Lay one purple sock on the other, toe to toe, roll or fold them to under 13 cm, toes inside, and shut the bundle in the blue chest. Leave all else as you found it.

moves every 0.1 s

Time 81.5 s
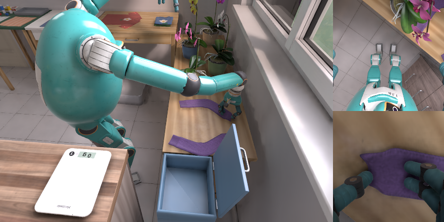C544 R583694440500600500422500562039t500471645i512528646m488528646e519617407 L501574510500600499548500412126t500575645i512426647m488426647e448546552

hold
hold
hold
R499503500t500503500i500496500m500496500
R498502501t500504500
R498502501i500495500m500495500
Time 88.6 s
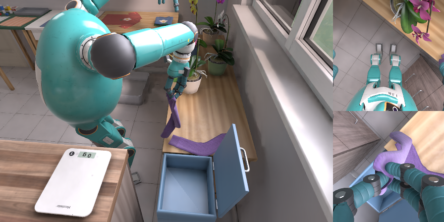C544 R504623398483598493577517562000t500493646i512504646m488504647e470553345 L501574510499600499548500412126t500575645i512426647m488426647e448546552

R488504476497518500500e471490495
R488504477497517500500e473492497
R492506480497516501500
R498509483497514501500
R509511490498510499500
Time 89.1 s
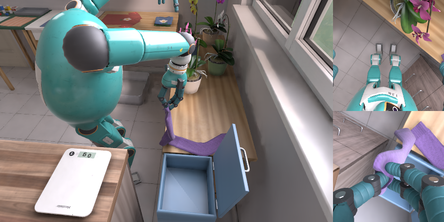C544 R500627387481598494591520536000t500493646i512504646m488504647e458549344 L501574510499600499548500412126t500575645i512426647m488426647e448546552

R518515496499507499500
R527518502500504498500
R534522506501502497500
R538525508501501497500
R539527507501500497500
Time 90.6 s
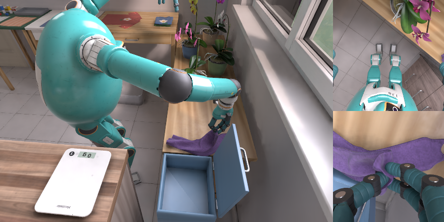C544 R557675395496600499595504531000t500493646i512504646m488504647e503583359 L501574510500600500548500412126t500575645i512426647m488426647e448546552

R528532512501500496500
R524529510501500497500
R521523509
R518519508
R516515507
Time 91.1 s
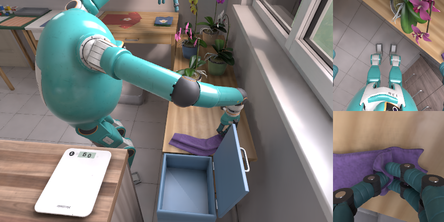C544 R569689400499600499595501532000t500493646i512504646m488504647e511596369 L501574510499600500548500412126t500575645i512426647m488426647e448546552

R513512506
R508506504500500499500
R502502501
hold
hold
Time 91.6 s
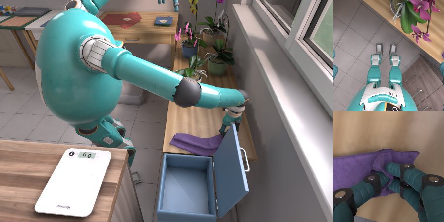C544 R571691401500600499595501532000t500493646i512504646m488504647e513600373 L501574510499600499548500412126t500575645i512426647m488426647e448546552

R502500501t500532479i500477487m500477486
R503501502t500520487i500488493m500487492
R504501503t500496497i500510499m500509498
R504501503t500478500i500524501m500523500
R504500503t500474501i500527501m500527501
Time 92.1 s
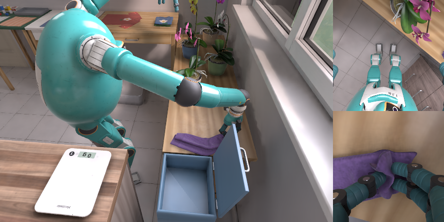C544 R573692402500600499595501532017t500482645i512517646m488516646e513601374 L501574510499600499548500412126t500575645i512426647m488426647e448546552

R503500502t500477501m500522501
R503500502t500491500i500509500m500510500
R503501502m500502500
R503501502
R504501503501500500500t500501500
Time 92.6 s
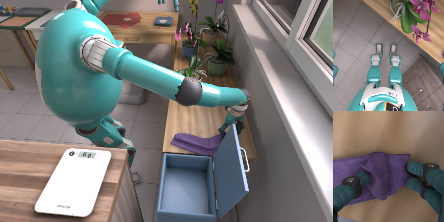C544 R575692403500600500595501532046t500468645i512531647m488531647e514602376 L501574510499600499548500412126t500575645i512426647m488426647e448546552

R507500505
R510498507
R512497508
R511495508
R506489505499499500500
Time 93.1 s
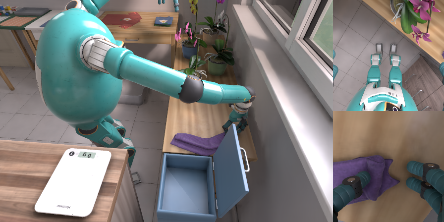C544 R580690407499600500595500532045t500468645i512531647m488530647e516604382 L501574510499600499548500412126t500575645i512426647m488426647e448546552

R502482500499497499500
R495478495500493499500e497481485
R488477490500488500500
R484477488500484500500
R485478488501484500500
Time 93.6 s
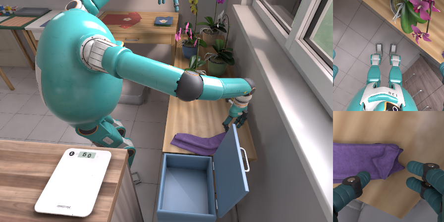C544 R575678403501600500587500550045t500468645i512531647m488530647e514595374 L501574510499600499548500412126t500575645i512426647m488426647e448546552

R490488492501490500500
hold
hold
hold
R500499500
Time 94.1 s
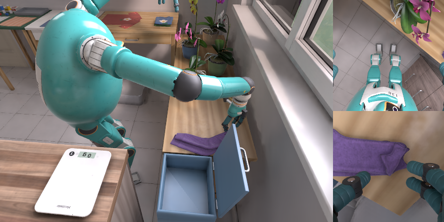C544 R574676402500600500584500555045t500468645i512531647m488530647e512592370 L501574510499600499548500412126t500575645i512426647m488426647e448547552

hold
R499501500t500504500i500496500m500496500
R495506498500502500500t500512500i500488500m500488500
R491511496499505500500t500512500i500488500m500488500
R488513494499507501500t500511500i500488500m500489500
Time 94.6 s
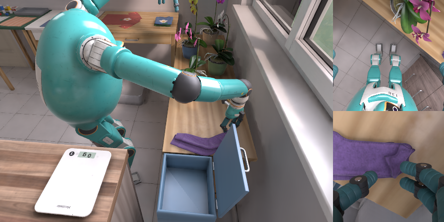C544 R571679401500600500586500551025t500479646i512521647m488520647e511592369 L501574510499600499548500412126t500575645i512426647m488426647e448546552

R488513495500507500500t500508497i500494498m500493498
R488513495501507500500t500503500i500497500m500497500
R488513495500507500500t500507498i500495498m500495498
R488513495500507500500t500514494i500489496m500489496
R489512496500506500500t500501500i500499500m500499500
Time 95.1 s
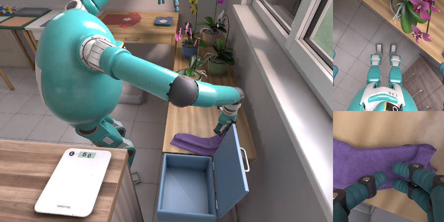C544 R564686398500600500592500539001t500492641i512510644m488510644e509593365 L501574510499600499548500412126t500575645i512426647m488426647e448546552

R493513496500504500500t500494503i500503502m500503502
R496513499t500491504
R498514500500501501500
R500513500t500495500i500505500m500505500
R503508501t500493500i500507500m500507500
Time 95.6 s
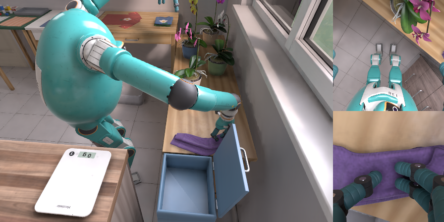C544 R563693398500600500593501536016t500482645i512516646m488516646e509596366 L501574510499600499548500412126t500575645i512426647m488426647e448546552

R505502503t500496500i500504500m500504500
R507501503t500488501i500513501m500514501
R508501503t500492501i500509501m500510501
R507501504t500483500i500518500m500520500
R507501503t500491500i500511500m500513501
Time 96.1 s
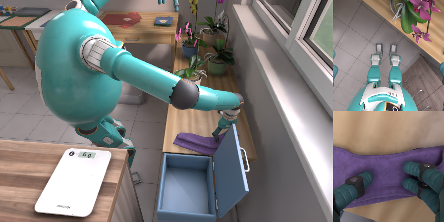C544 R566693399500600500593500536042t500469645i512529646m488528646e510598368 L501574510499600499548500412126t500575645i512426647m488426647e448546552

R507501503t500483499i500518499m500520500
R507501503i500513500
R507501503t500482499i500520499m500521499
R507501503t500491500
R507501503t500491501i500520498m500521498e504500508
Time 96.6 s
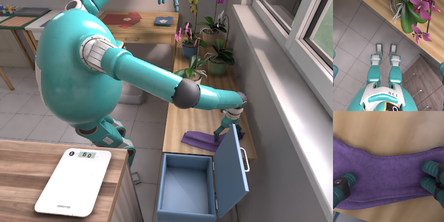C544 R570693401500600500593500536084t500450645i512551645m488551645e512600371 L501574510499600499548500412126t500575645i512426647m488426647e448547552

R507501503t500495501i500518498m500519498
R506500503i500514498m500515498
R504499502i500499501
R503492501i500492502m500501500
R502486500500499500500t500508500i500490503m500492503
